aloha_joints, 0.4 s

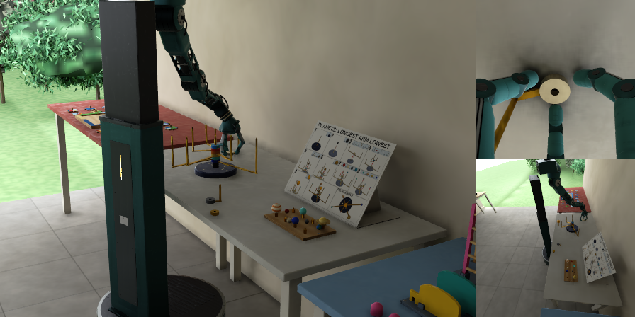R joints -21 33 34 -44 -64 -86, 534 97 15, -1 0 -100, -58 82 0, 47, tips 0 -32 152, 28 16 152, -28 16 152. Torso joints 772. Base. Camera -1501 -1704 769, 73 63 -28, 65 -76 0
[-0.358, 0.576, 0.598, -0.766, -1.113, -1.496, 0.32, 0.000, -0.032, 0.152, 0.028, 0.016, 0.152, -0.028, 0.016, 0.152, 0.772, 0.000, 0.000, 0.000]

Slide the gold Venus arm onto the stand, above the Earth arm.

[-0.358, 0.576, 0.596, -0.768, -1.111, -1.495, 0.22, 0.000, -0.028, 0.151, 0.022, 0.013, 0.151, -0.023, 0.013, 0.151, 0.772, 0.000, 0.000, 0.000]
